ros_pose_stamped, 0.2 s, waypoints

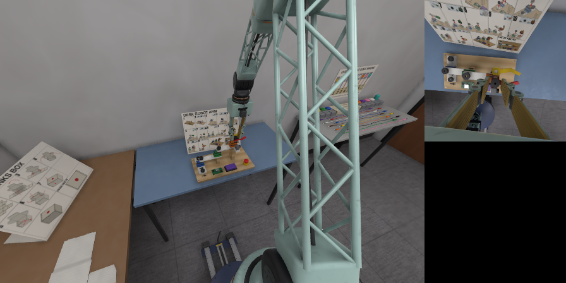R 719 -188 223, 0 0 -100, -5 -100 0, 37. Base. Camera 60 184 826, 71 -23 -66, -31 -95 0
pose: {position: {x: 0.7188, y: -0.1876, z: 0.2228}, orientation: {x: 1.000, y: -0.025, z: 0.000, w: 0.000}}
gripper: {position: 0.0368}
base: {forward: 0.0000, left: 0.0000, turn_left: 0.000}

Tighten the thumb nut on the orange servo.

pose: {position: {x: 0.7190, y: -0.1878, z: 0.2229}, orientation: {x: 0.989, y: 0.145, z: 0.000, w: 0.000}}
base: {forward: 0.0000, left: -0.0001, turn_left: 0.000}
